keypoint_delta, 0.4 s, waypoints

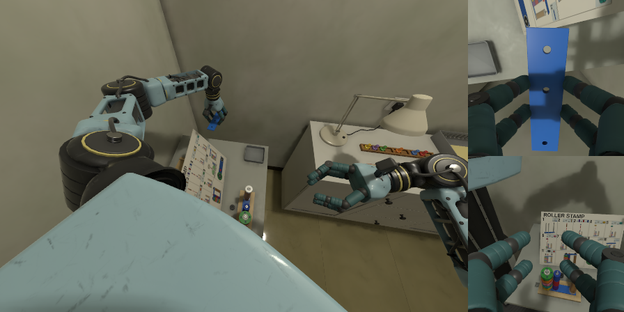R 200 363 132, -94 34 -3, -3 0 100, 32, tips 19 -24 131, 19 24 131, -19 24 131, -19 -24 131. L -92 567 570, -1 100 1, -95 -1 30, 29, tips 19 23 129, 19 -22 130, -19 -23 130, -19 22 130. Base. Head 39 58. Camera 837, 0 85 53, 100 0 0

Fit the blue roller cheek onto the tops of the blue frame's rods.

R500500500500500495500500504t500500500i500500500m500500500r500500499 L572521352517501493489500502t500475489i500540477m500540477r500461477 B500500500 E499500
